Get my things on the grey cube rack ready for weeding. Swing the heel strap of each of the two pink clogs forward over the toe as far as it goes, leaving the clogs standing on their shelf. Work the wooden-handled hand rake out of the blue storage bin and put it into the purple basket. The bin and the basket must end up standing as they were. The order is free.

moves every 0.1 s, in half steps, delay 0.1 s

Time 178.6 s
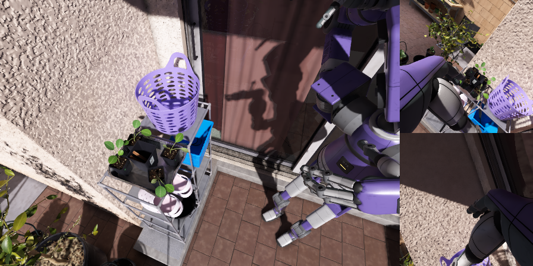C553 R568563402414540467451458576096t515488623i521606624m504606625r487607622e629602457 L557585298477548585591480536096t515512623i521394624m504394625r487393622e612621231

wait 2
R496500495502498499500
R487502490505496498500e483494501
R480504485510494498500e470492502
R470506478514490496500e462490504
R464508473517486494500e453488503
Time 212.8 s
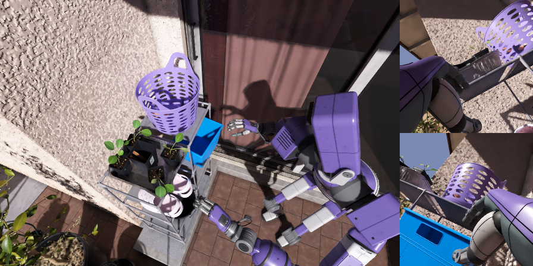C553 R531730423408539494461408501050t515515624i521579626m504579626r487580621e656721421 L489721321426541553535591478058t515490624i521417626m504416625r488416622e593738250

R500544500e497536497 L500542500499500503500e499546498
R500542500e496536495 L500542500e497546499
R498540501e496534495 L500542500500500500500e497546499
R498542501e496534495 L500542500e497548499
R500542500e496534495 L500542500e497548499
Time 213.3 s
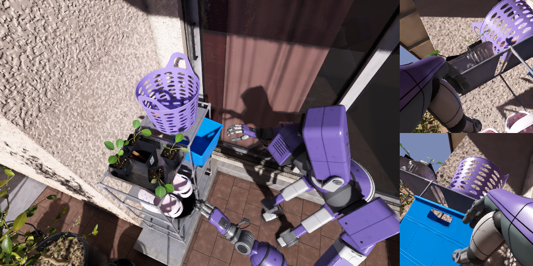C553 R531742423408539494461408501050t515515624i521579626m504579626r487580621e655730420 L489732321426541553534591477058t515490624i521417626m504416625r488416622e593750249

R500540500e498532495 L500538500e497546497
R500540500501500502500e497534493 L500538500e497548497
R500538500e497534493 L500536500e495548498
R500532500e499530492 L500532500e494548496
R500524500e499524494 L500524500e494540496
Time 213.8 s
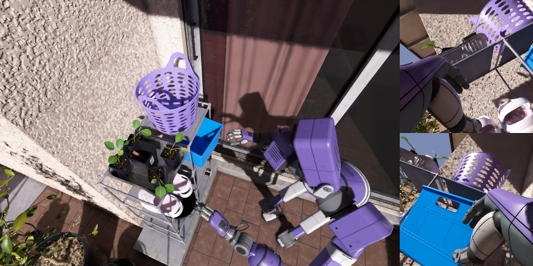C553 R531754423408538494461408500050t515515624i521579626m504579626r487580621e654740418 L489744321426541553534591477058t515490624i521417626m504416625r488416622e592763249

R502516499e500516496 L500514500e497524497
Re500508496 Le500510500
hold
hold
hold
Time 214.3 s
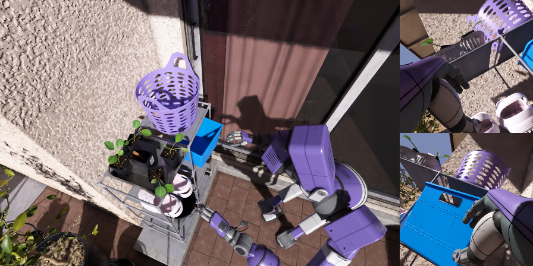C553 R531757423408538494462408500050t515515624i521579626m504579626r487580621e654743417 L489747321426541553534591477058t515490624i521417626m504416625r488416622e591769248

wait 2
Rt506503501i500505500m500501500
Rt533519498i501519498m500514502r500506501
Rt551542484i503547486m500541498r499520502
Rt546561466i505553476m500560485r497547490
Rt515567455i504541475m500552479r496552480
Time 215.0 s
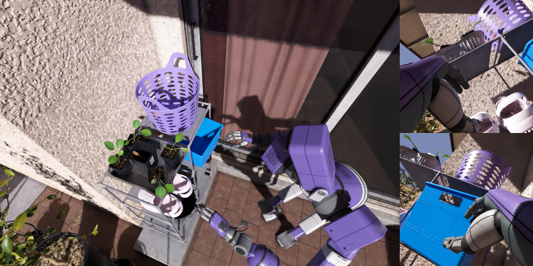C553 R531758423408538494461408500052t547532623i522601623m504596628r487588623e654743417 L489748321426541553534591477058t515490624i521417626m504416625r488416622e591769248

Rt490551464r497535482
Rt489526481i501508492m500511491
Ri499498503r499507493
Rt499492506i493475521m500481512r500494504
Rt492478513i490442530m500428516r502449517
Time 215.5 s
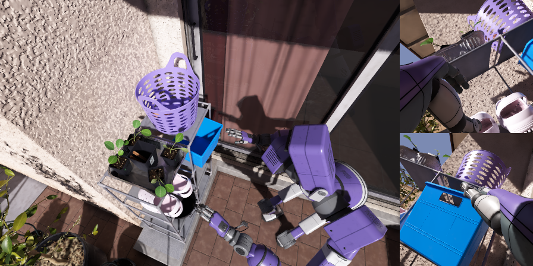C553 R531758423408538494461408500030t562601575i526642598m504649606r483639603e654743417 L489748321426541553534591477058t515490624i521417626m504416625r488416622e591769248

Rt481464512i493419521m502401483r506409496
Rt468457500i498436507m502422454r507415458
Rt471465495i500467497m503466454r504454449
Rt482480494i500489497r502489468
Rt492491496i500497499
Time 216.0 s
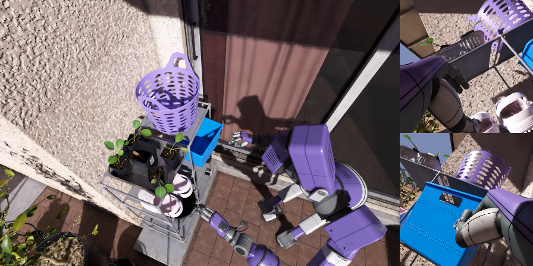C553 R531758423408538494461408500000t531555586i517552626m506544580r490541577e654743417 L489748321426541553534591477058t515490624i521417626m504416625r488416622e591769248

Rr500500496 Lt500501500i500499500
Rt497499497 Lt500515501m500511501r500513500
Lt501519500m499510502r498512501
Rt499500498 Lt501524496m500516496r499517497
Rt499500498 Lt500522493m501516495r500516495
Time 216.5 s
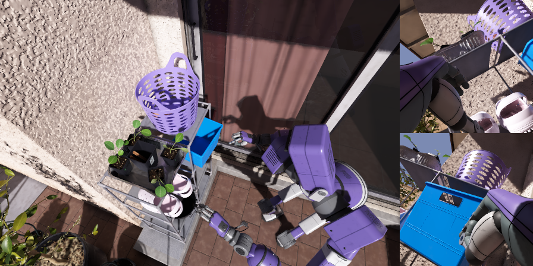C553 R531758423408538494461408500000t523544582i517548624m506543575r490540566e654743417 L489748321426541553534591477068t515503625i521416626m504424627r487426622e591769248

Lm501516494r501516495
Rt499500499 Lm501515493r502515493
Lt500505498m500514492r502514492
Lm500514491r502513492
Lm500512490r502512491
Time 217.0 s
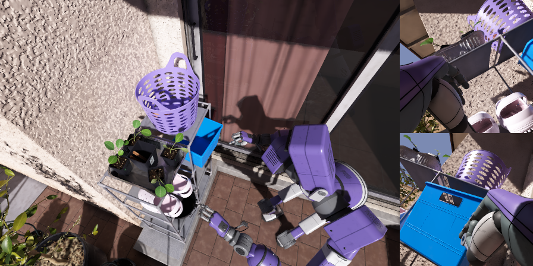C553 R531758423408538494461408500000t522544581i518547624m506543575r490540566e654743417 L489748321426541553534591477077t516523618i521416626m505446618r488448614e591769248

Lm500512489r501511490
Lm500511489r501511489
Lm501509488r501510489
Lm501506490r501508488
R489502500 Lm500503492r501506489
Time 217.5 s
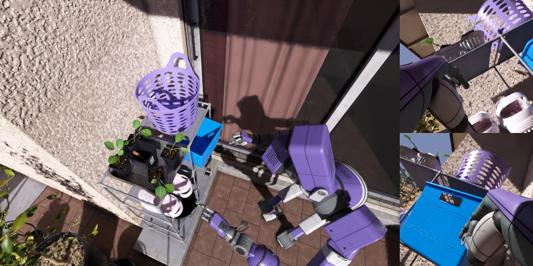C553 R531758423408538494461408500000t522544581i518547624m506543575r490540566e654743417 L489748321426541553534591477067t516524618i521416626m505467600r490468597e591769248

R471504500501502502500 Lm500501494r501503491
R453508499 Lm500500495r500501493
R440510498503504501500 Lm500499495r500500494
R440508498504506500500 Lm500499495r500499495
R445506500 Lm500499495r500499495
